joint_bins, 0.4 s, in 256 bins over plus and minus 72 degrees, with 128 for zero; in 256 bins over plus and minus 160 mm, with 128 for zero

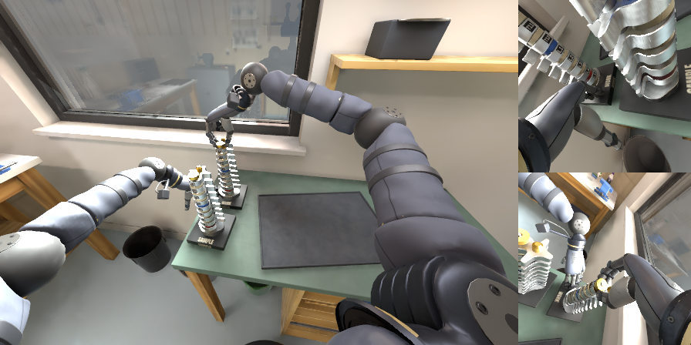R joints 103 44 -86 83 102 -64 -6, 624 -170 272, 4 3 -100, 70 72 5, 19, tips 13 29 124, 25 64 126, 7 62 126, -10 43 56, -22 42 51. L joints 82 3 -97 41 -54 60 112, 627 -61 35, 0 -3 -100, 6 100 -3, 96, tips 15 12 123, 21 -104 125, 4 -106 126, -12 -107 122, -28 -104 102. Torso joints 648. Base. Head -29 39. Camera 124 -40 551, 68 -37 -63, -48 -88 0

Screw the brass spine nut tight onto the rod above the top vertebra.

128 128 128 128 128 128 128 91 128 121 129 128 136 127 128 138 127 128 128 129 128 128 128 128 128 128 128 128 128 128 255 128 128 128 128 128 128 128 128 128 128 128 128 128 128 128 128 128 128 128 128 128
